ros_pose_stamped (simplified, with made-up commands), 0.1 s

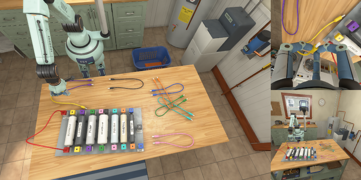R 463 -104 164, -2 -17 -99, 100 -6 -1, 10, tips 0 -18 132, 8 6 130, -8 7 130. Base. Camera 884 261 937, -42 12 -90, 18 98 4
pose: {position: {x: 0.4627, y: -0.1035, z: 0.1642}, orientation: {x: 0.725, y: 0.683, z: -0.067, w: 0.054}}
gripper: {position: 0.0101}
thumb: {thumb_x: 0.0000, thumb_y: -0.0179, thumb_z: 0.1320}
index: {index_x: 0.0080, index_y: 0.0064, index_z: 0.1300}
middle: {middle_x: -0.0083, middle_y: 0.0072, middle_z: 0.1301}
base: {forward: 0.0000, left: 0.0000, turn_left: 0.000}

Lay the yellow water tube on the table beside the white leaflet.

pose: {position: {x: 0.4543, y: -0.1021, z: 0.1202}, orientation: {x: 0.729, y: 0.679, z: -0.066, w: 0.058}}
gripper: {position: 0.0000}
thumb: {thumb_x: 0.0000, thumb_y: -0.0072, thumb_z: 0.1253}
index: {index_x: 0.0066, index_y: -0.0023, index_z: 0.1258}
middle: {middle_x: -0.0080, middle_y: -0.0019, middle_z: 0.1265}
base: {forward: 0.0000, left: 0.0001, turn_left: 0.000}
